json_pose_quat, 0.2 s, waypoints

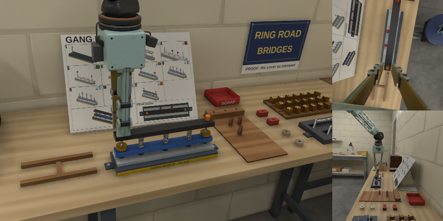R 794 496 130, 0 0 -100, -100 -1 0, 32. Camera 142 645 533, 81 -33 -48, -35 -94 6
{"arm": {"position": [0.794, 0.496, 0.130], "rotation": [0.000, 0.709, -0.705, 0.000], "gripper": 0.032}}

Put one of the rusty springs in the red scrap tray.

{"arm": {"position": [0.794, 0.496, 0.131]}}
